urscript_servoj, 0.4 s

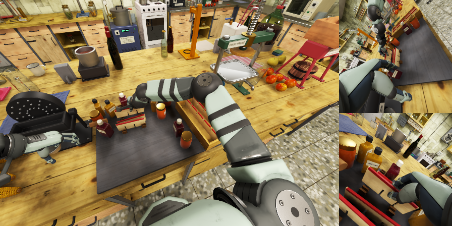R joints 104 10 62 77 41 17 -17, 640 7 104, 10 25 -96, 99 -2 10, 0, tips 13 33 104, 20 46 105, 5 46 105, -8 35 47. L joints 163 19 -22 121 -31 -28 -68, 425 249 207, 0 0 -100, -54 84 -1, 70, tips 12 2 105, 20 -80 105, 6 -81 105, -8 -34 55. Torso joints 720. Base. Head -21 50. Camera 127 -27 629, 60 -23 -77, -36 -93 0
servoj([1.8171, 0.1763, 1.0830, 1.3428, 0.7088, 0.2964, -0.2935]) # right
rq_move(255) # right
set_thumb([0.013, 0.033, 0.104]) # right
set_index([0.020, 0.046, 0.105]) # right
set_middle([0.005, 0.046, 0.105]) # right
set_ring([-0.008, 0.035, 0.047]) # right
servoj([2.8424, 0.3247, -0.3872, 2.1183, -0.5455, -0.4809, -1.1895]) # left
rq_move(34) # left
set_thumb([0.012, 0.002, 0.105]) # left
set_index([0.020, -0.080, 0.105]) # left
set_middle([0.006, -0.081, 0.105]) # left
set_ring([-0.008, -0.034, 0.055]) # left
set_torso([0.720])
set_base([0.000, 0.000, 0.0000])
set_head([-0.3702, 0.8713])

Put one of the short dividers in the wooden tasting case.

servoj([1.9944, 0.3556, 1.1070, 1.5125, 0.7843, 0.2018, -0.3022]) # right
set_thumb([0.014, 0.040, 0.102]) # right
set_index([0.019, 0.043, 0.104]) # right
set_middle([0.005, 0.043, 0.104]) # right
set_ring([-0.008, 0.036, 0.048]) # right
servoj([2.8432, 0.3236, -0.3859, 2.1180, -0.5451, -0.4814, -1.1873]) # left
rq_move(33) # left
set_ring([-0.008, -0.034, 0.054]) # left
set_base([0.000, 0.000, 0.0002])
set_head([-0.3674, 0.8711])
